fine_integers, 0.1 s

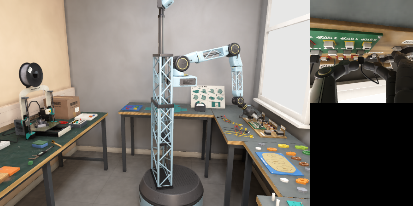R 817 -68 59, 76 -6 -65, 17 98 11, 9, tips 0 -18 158, 30 94 177, 0 15 161, -30 94 177. Base. Camera -506 -1774 635, 19 96 -21, 98 -19 0
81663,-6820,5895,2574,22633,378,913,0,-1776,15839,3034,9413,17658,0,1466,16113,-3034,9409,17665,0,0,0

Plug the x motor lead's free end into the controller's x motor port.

81578,-6718,5550,2566,22634,390,0,0,-862,15254,3034,9432,17670,0,-29,15213,-3034,9428,17677,14,0,2
